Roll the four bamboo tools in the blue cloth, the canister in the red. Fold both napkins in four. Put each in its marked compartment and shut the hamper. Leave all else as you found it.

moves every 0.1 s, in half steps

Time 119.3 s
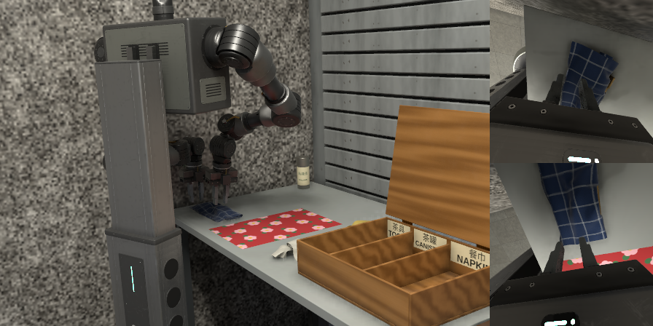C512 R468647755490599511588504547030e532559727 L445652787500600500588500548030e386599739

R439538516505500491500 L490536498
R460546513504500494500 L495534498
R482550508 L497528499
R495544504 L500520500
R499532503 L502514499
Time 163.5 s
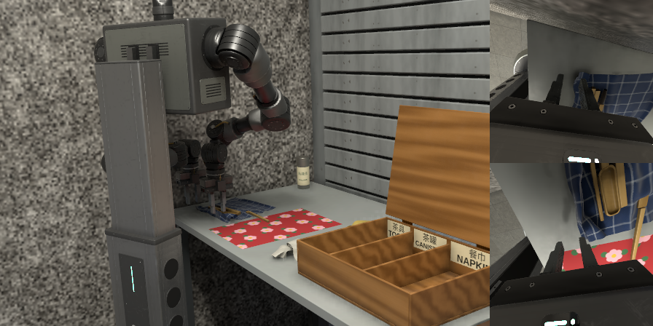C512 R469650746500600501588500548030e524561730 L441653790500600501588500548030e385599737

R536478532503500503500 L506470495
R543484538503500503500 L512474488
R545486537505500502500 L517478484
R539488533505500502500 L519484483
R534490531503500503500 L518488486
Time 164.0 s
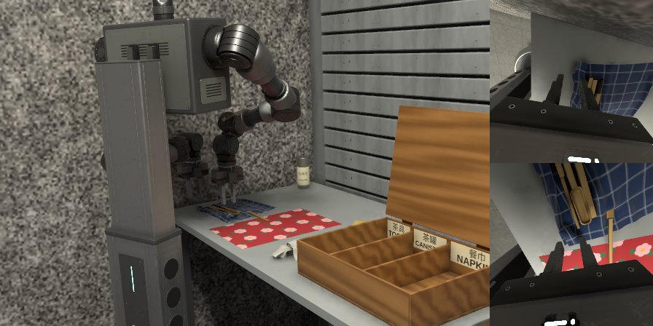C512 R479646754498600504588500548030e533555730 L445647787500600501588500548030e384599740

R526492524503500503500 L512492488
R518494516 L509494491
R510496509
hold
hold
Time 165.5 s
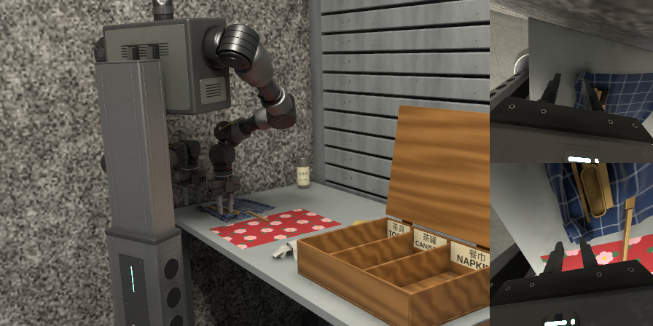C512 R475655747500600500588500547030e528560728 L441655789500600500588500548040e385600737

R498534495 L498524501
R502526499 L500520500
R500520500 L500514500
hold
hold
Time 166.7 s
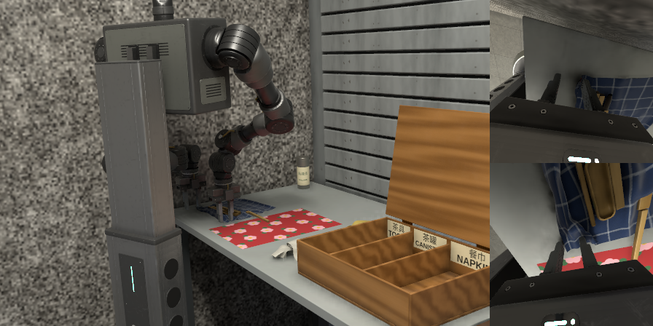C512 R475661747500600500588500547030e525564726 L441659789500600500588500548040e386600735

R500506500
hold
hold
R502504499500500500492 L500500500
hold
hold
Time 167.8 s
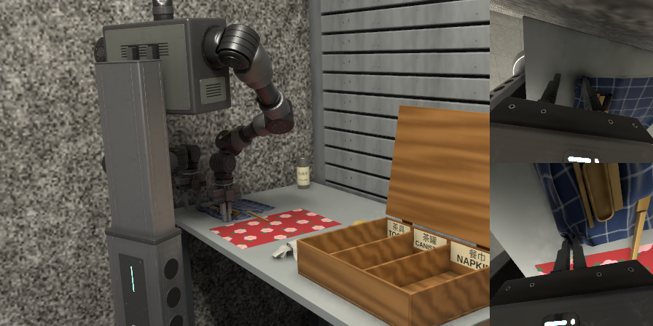C512 R475662747501600500588499548005e525564726 L441659789500600500588500548040e386600735

R502504499500500500497
R502504499
R502504499498500501497
R504504500
hold
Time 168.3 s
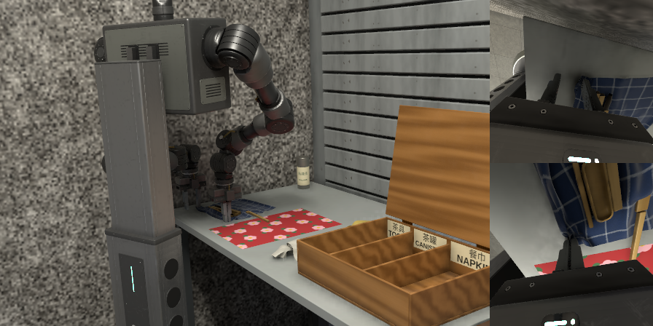C512 R476662748500600500588500548002e526564726 L441659789500600500588500548040e386600735

hold
hold
R502496499 L500508500
R502490499 L500516500498502501500
hold
R500496500
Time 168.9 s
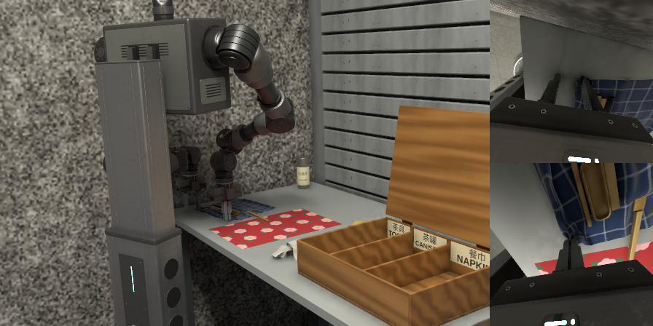C512 R476660748500600500588500548002e526564726 L441661789500600500588501547040e387600735

hold
hold
L500502500
hold
hold
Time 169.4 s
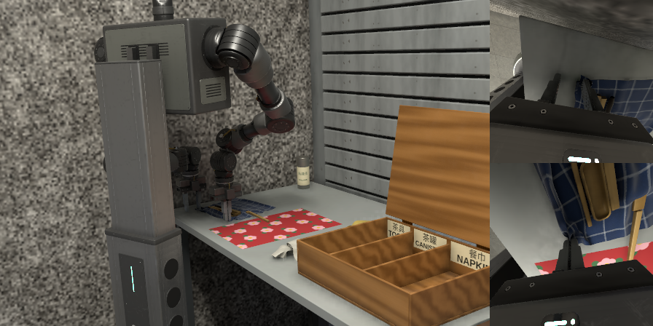C512 R476660748500600500588500548002e526563726 L441661789500600500588500547040e387600735

hold
hold
L500502500
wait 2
R494500496 L497502497
R489500494 L493502494
R486500493 L489502494
R486500493 L489502494
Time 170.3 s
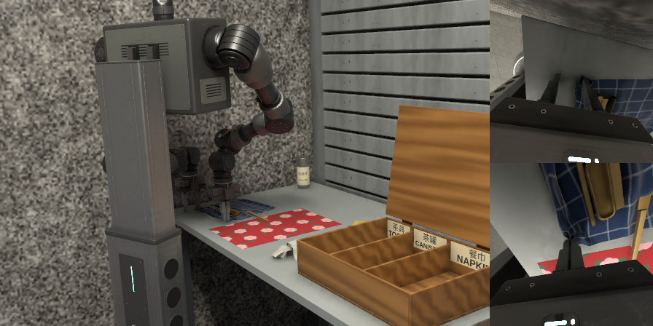C512 R474660747500600500588500548002e525564726 L440661788500600500588500547040e386600734

R485500491 L489502494
R485500491 L491500495
R486500493 L491500495
R488500492 L491500495
R488500492 L489500496
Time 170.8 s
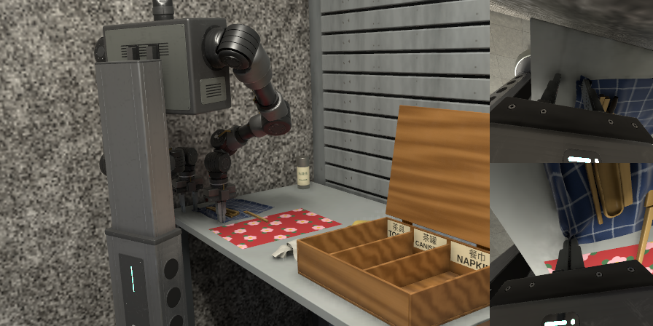C512 R471660745500600500588500548002e523565726 L438661787500600500588500547040e385600732

R486500493 L489502496
R486500493 L491502495
R486500493 L490500493
R485500491 L490500493
R486500493 L491500495
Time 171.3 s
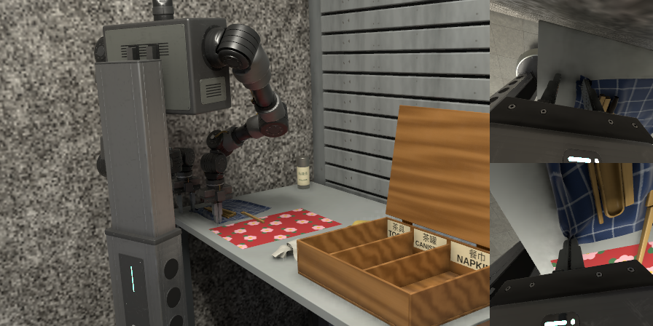C512 R467660743500600500588500548002e520567726 L435661786500600500588500547040e383599730

R491500495
hold
hold
hold
L500488500500500500504
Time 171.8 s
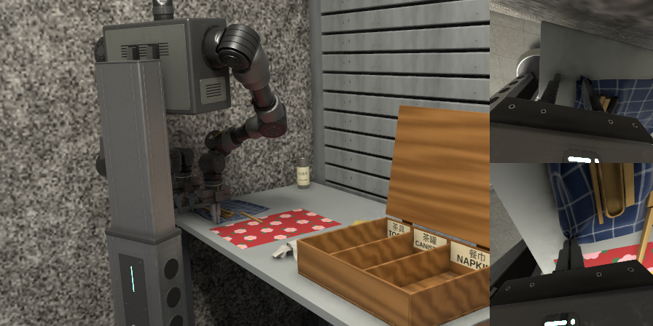C512 R466660742500600500588500548002e520567726 L434661785500600500588500547040e382599730

L501474497
L511464491
L525464482
L536470473
L543476468
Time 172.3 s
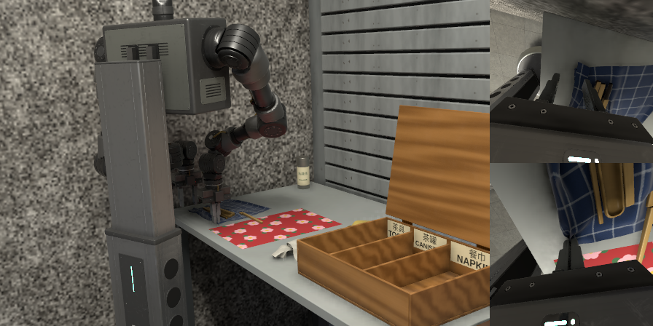C512 R466660742500600500588500548002e520567726 L439653782500600500588500547044e379599734

L542482471
L536484473
L528488479
L519492485
L509496491
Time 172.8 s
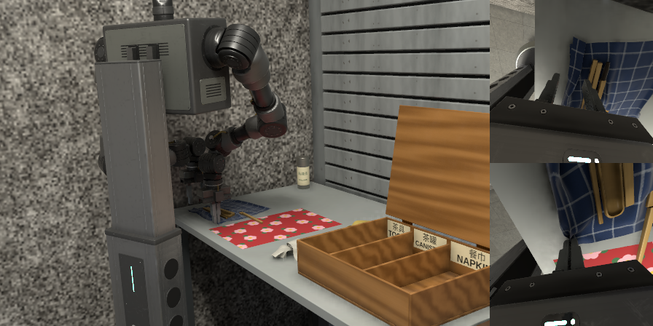C512 R466660742500600500588500548002e520567726 L447650776499600500588500547044e381599738

hold
hold
hold
R494498496500500500522
R490496493
R486496493
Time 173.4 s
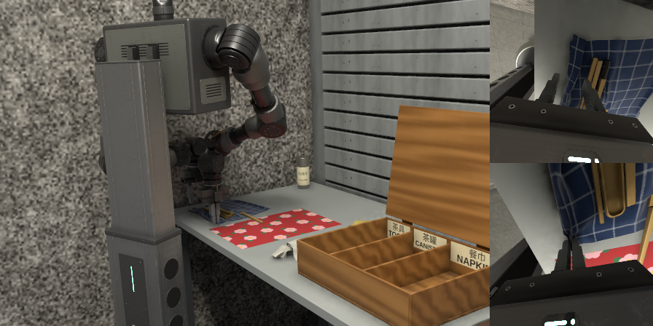C512 R465660742500600499588500548005e519567726 L448649776500600500588500547044e381599738

R489496494 L500500500
R486492493
R488490492
hold
R497498499
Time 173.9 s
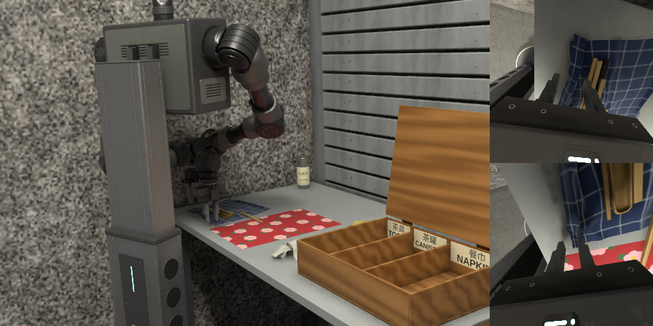C512 R462658740500600500588500548024e517568726 L448650776500600500588500547044e381599738

hold
hold
hold
R504486498
R511470500e516482511
R522460505e528468518
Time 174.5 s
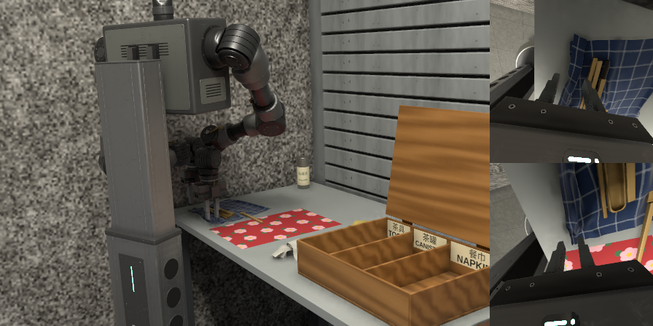C512 R463654740500600500588500548024e519566727 L448649776500600500588500547044e381599738

R535460509e535454524
R549474516500500500500e542458516
R557492520e547472501
R563504522e547482492
R563506524
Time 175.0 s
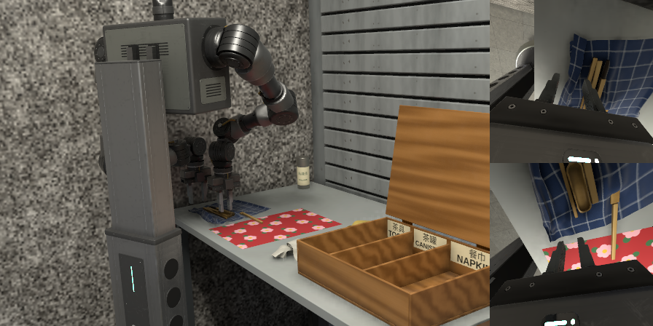C512 R477650745500600500588500548024e529558730 L448649776500600500588500547044e381599738

R563504524
R559504524
R562504525
R559508524
R551516521
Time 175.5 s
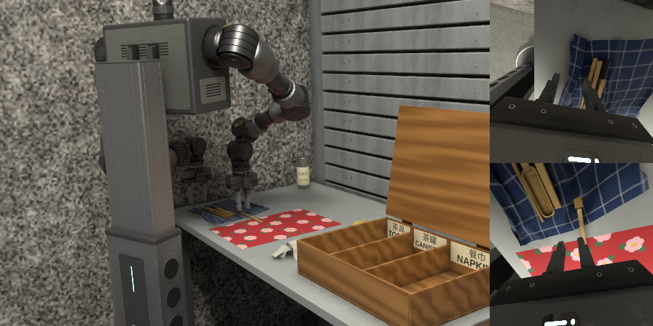C512 R492652751500600500588500548024e539554726 L448649776500600500588500547044e381599738

R538524516
R524526509
R511522506
R505514502
hold
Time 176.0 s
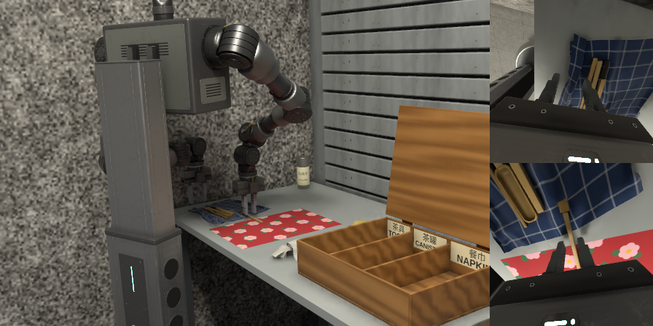C512 R497657753500600500588500548024e540556725 L448649776500600500588500547044e381599738

R500500500
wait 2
R501506497
R503514497
R503518497
R503516497
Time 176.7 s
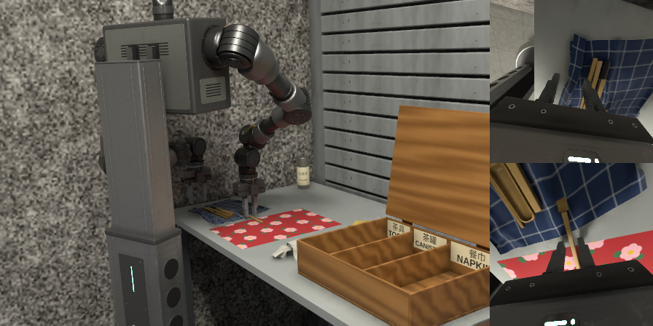C512 R497660753500600500588500548024e540557724 L448649776500600500588500547044e381599738

R501510497
hold
hold
R500500500500500500476
hold
hold
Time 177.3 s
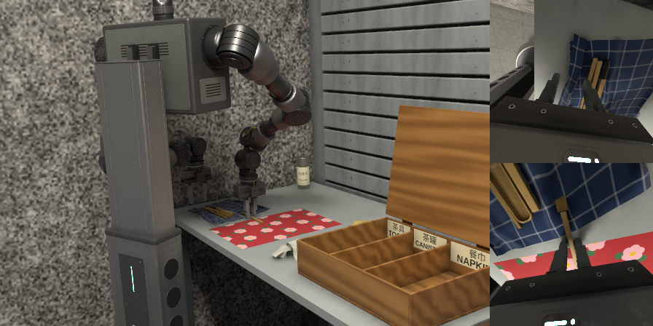C512 R498661753500600500588500548009e540558723 L448649776500600500588500547044e381599738

hold
hold
hold
R499494498 L508500499500498500522
R499486498 L519502498500496500500
R500478500 L530502498500494500500
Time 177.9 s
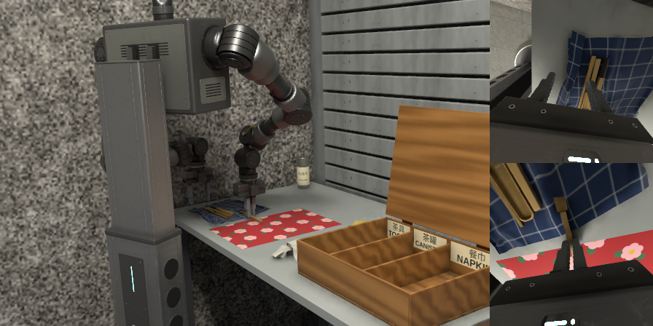C512 R497659752500600500588500548008e540557723 L450650775500600500587500549066e382599739

R501474502 L538504496500492500500
R501472502 L540504495500490500500
R502472499 L540504497500490500500
R506472495 L540502497499492498500
R512476492 L540502495501492497500
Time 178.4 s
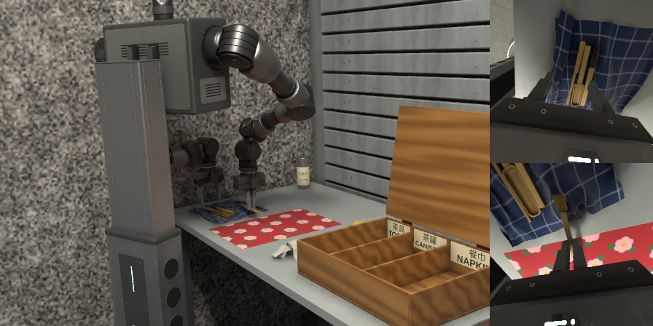C512 R498652752500600500588500548008e543554724 L460651774500600499583500556066e390599742

R517480490 L538506496502492499500
R518482487 L536510497500492500500
R518484487 L526518499
R517486490 L516522502
R512490492 L507520501
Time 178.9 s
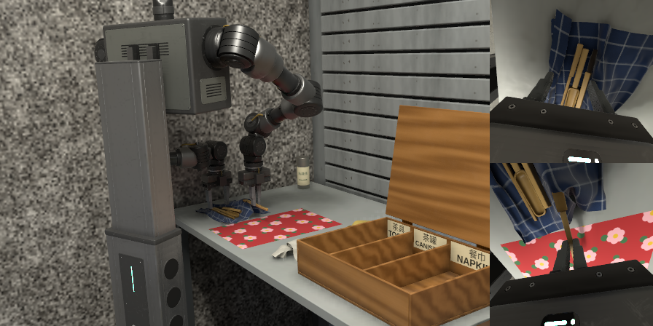C512 R503648749500600500588500548008e549551722 L467655774500600499581500559066e398599742

R506494495 L503514501
R504496498 L501508502
R502498499 L500504500
hold
hold
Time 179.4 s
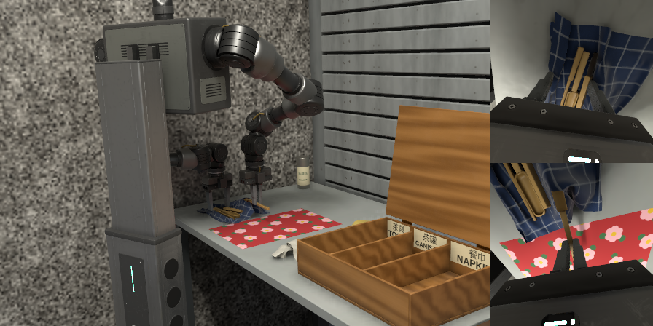C512 R504647749500600500588500548008e550550721 L468656774500600500581500559066e399599741

hold
hold
hold
Le496500495
hold
L503498501500500500460
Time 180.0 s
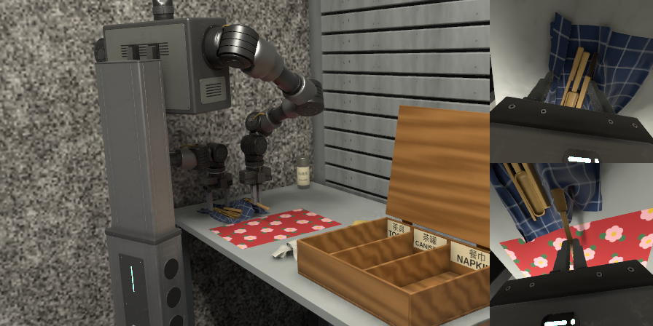C512 R504647749500600500588500548008e550550721 L467656774500600500581500559066e398599741

R500504500 L509492505500500500460
R500510500 L517486508500502500460e512500503
R502514499 L527480512500506500460e524498505
R502516499 L535480515499508498462
R502518499 L540484515499508498500
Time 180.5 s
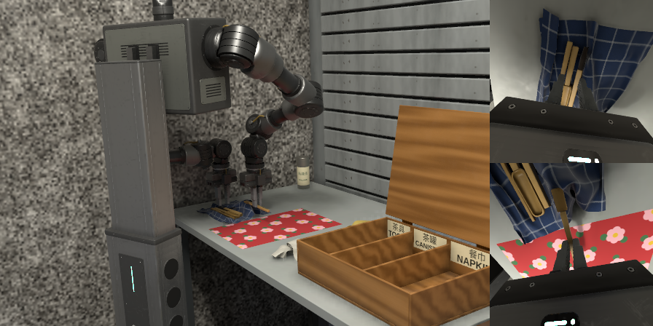C512 R504650749500600500588500548008e550552721 L473653777500600500583500556019e403599742

R499518498 L543490514497508499500
R499518498 L544494515497508499500
R499518498 L543498514497508497500
R502516499 L541502513497508497500
R502514499 L535504509497506497500
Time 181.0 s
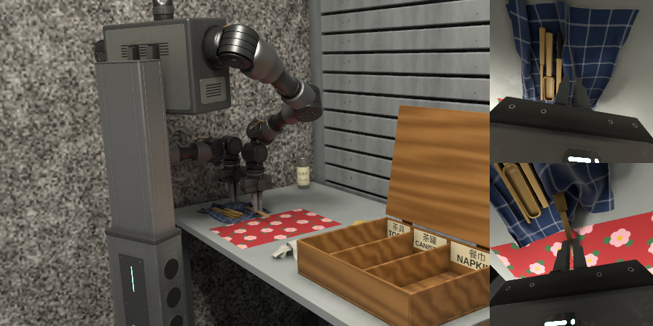C512 R504654748500600500588500548008e548554719 L483652780502600497586500551010e414596745

R502510499 L525506506497506499500
R499508498 L517506503499504498500
hold
hold
L500500500500500500500
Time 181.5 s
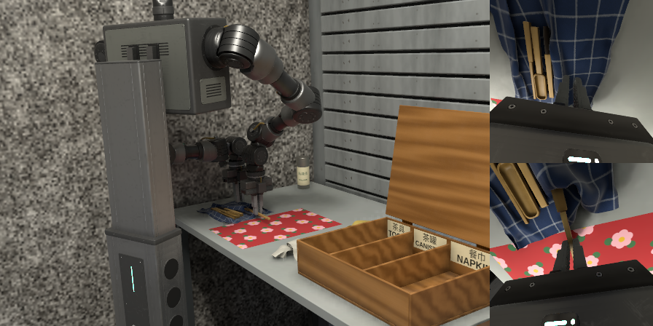C512 R504656748500600500588500548008e548555719 L488653781503600496588500548010e418595746

hold
hold
L500508500
L500522500503500503500
L502532499506500504500
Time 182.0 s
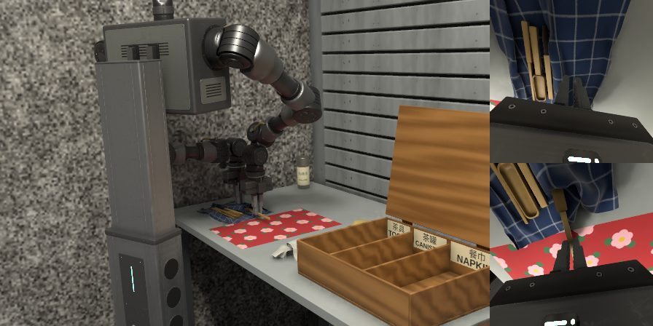C512 R504656748500600500588500548008e548555719 L488655781502600496588500548010e418595747

L503536501508500503500
L503526501505500502500
L500512500
hold
L499500498
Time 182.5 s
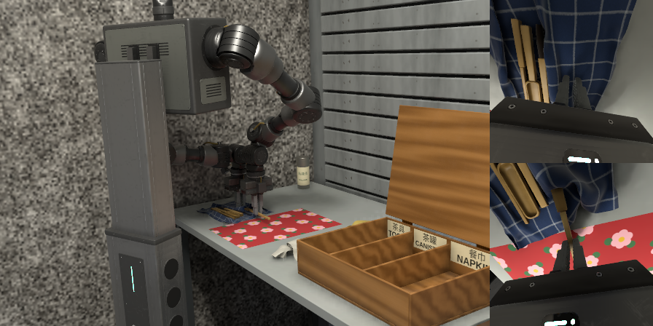C512 R504656748500600500588500548008e548555719 L488660782500600500588500548010e419594749

hold
L500502500
L500506500
L500510500
L500508500
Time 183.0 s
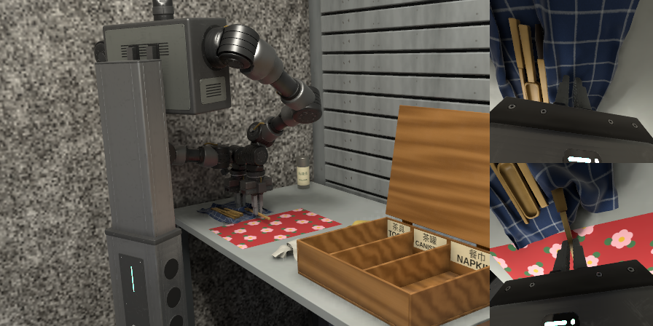C512 R504656748500600500588500548008e548555719 L488662782500600500588500548010e419594749

L500506500
hold
hold
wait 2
R503500497 L499504498
R506500493
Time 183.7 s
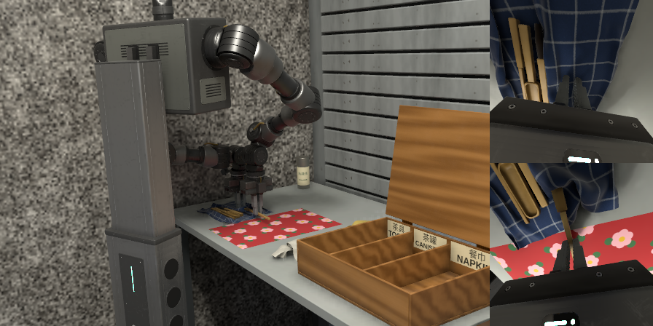C512 R504656748500600500588500548008e548555719 L488662781500600500588500548010e419594749

R507500490
R505500491
R505500491
R505500491
R506500489
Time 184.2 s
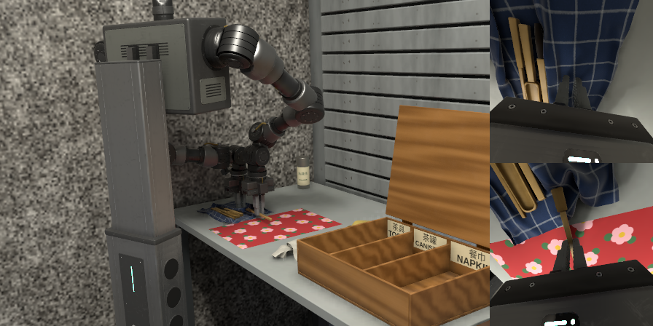C512 R505656745500600500588500548008e550555717 L488662781500600500588500548010e419594749

R506500489
R505500491
R505500491
R505500491
R507500490
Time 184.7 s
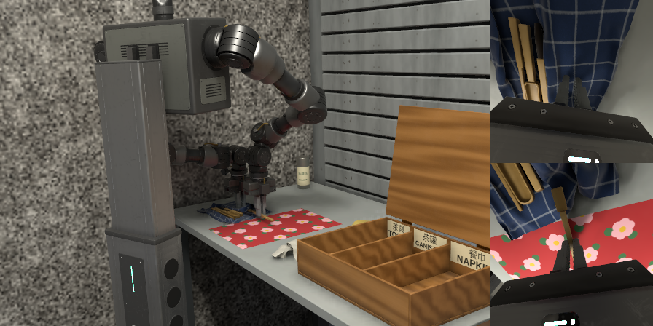C512 R507656743500600500588500548008e552556715 L488662781500600500588500548010e419594749

R507500490
R505500491
R505500491
R505500491
R505500491
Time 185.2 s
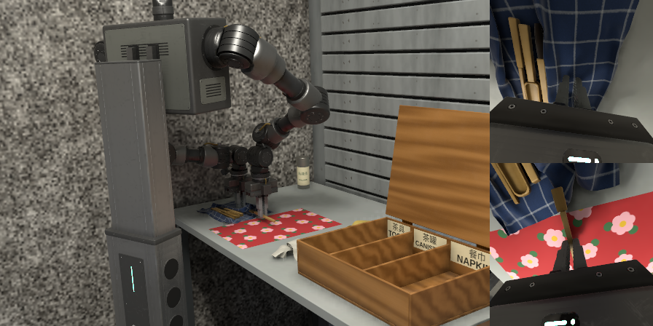C512 R508656740500600500588500548008e554556713 L488662781500600500588500548010e419594749

R505500491
R507500490
R505500491
hold
hold
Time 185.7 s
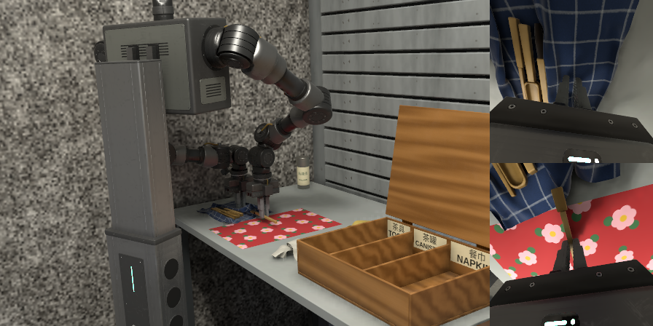C512 R509656738500600500588500548008e555556711 L488662781500600500588500548010e419594749

hold
L500504500
L501504502
L504504505
L508504508
L512504512
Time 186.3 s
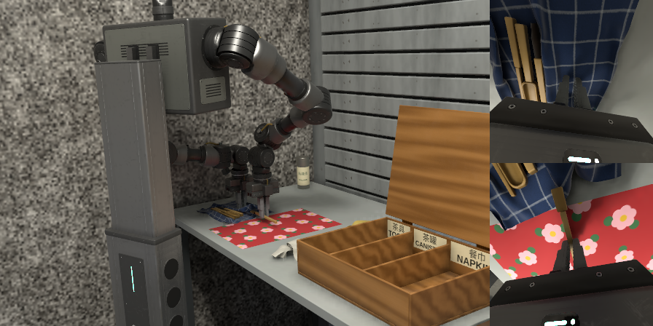C512 R509656738500600500588500548008e555556711 L490662782500600500588500548010e420594749

L515502515
L518502516e516490521
L519504518
L520502520
L522502519e522486525
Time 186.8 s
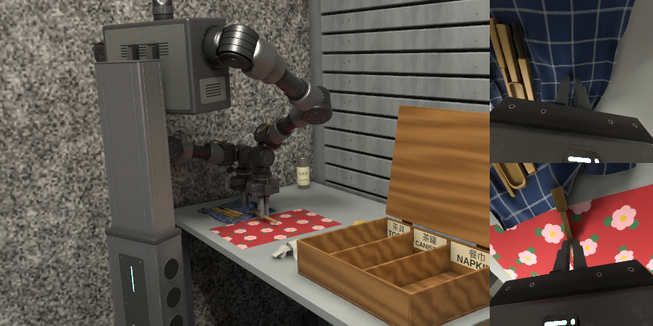C512 R509656738500600500588500548008e555556711 L494662787500600500588500548010e425591754

L523502518
L522502519
L521502517
L518502516
L515502513
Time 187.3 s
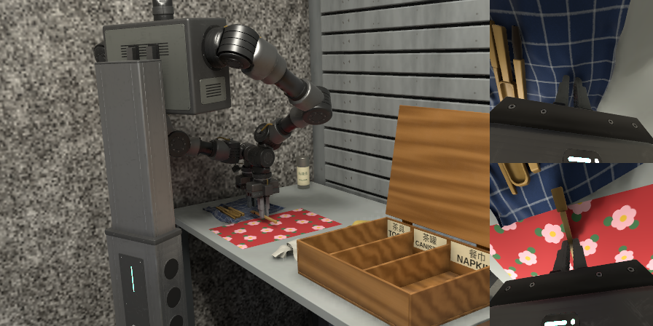C512 R509656738500600500588500548008e555556711 L500662791500600500588500548010e431587759

L512502512
L510502509
L507502506
L504502505
hold
